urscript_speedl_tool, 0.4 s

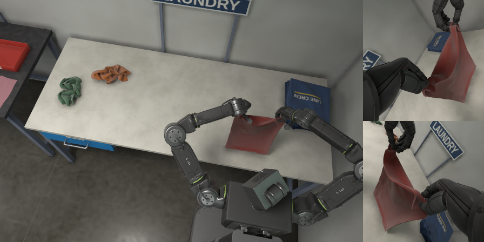R 512 1216 629, 0 100 -1, -35 1 94, 1, tips 13 38 102, 19 50 105, 3 53 106, -11 46 102, -23 46 92. L 332 1216 661, -1 100 -1, -64 -1 -77, 0, tips 14 -39 102, 13 -52 106, 3 -48 106, -10 -43 103, -23 -45 92. Base. Camera 2467, 2 89 45, 100 -2 0

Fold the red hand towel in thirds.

speedl(in_tool([0.091, -0.169, 0.056, 0.32, 0.01, 0.14]), a=5) # right
rq_move(255) # right
set_thumb([0.000, 0.000, 0.000]) # right
set_index([0.000, 0.000, 0.000]) # right
set_middle([0.000, 0.000, 0.000]) # right
set_ring([0.000, 0.000, 0.000]) # right
set_little([0.000, 0.000, 0.000]) # right
speedl(in_tool([0.087, 0.169, 0.030, -0.34, 0.00, -0.08]), a=5) # left
rq_move(255) # left
set_thumb([0.000, 0.000, 0.000]) # left
set_index([0.000, 0.000, 0.000]) # left
set_middle([0.000, 0.000, 0.000]) # left
set_ring([0.000, 0.000, 0.000]) # left
set_little([0.000, 0.000, 0.000]) # left
set_base([0.000, 0.000, 0.000])
